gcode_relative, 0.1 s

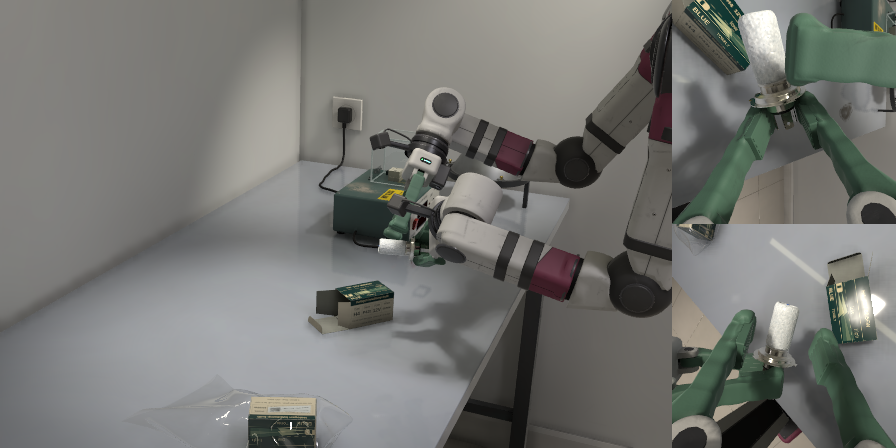R 475 4 177, 13 60 -79, 38 -76 -52, 48. L 427 7 147, 48 -61 -63, 22 -61 76, 20. Camera 76 1255 650, 35 -87 -34, -92 -38 3

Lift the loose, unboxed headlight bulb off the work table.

T1 G91 G1 X1.2 Y5.7 Z-5.5
T2 G91 G1 X0.0 Y0.0 Z0.0 A0.0 B0.0 C0.0 S0.3
